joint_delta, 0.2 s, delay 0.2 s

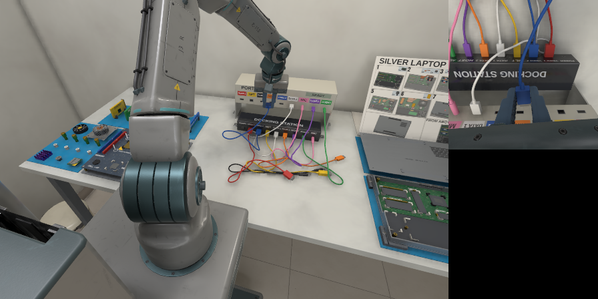R joints -17 39 -41 101 47 43 -54, 621 -104 136, 25 3 -97, -11 99 1, 19. Torso joints 594. Base. Camera -144 -176 550, 73 24 -64, 29 -96 -3

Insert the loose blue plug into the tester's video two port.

R553582496400527531542481 B500500500
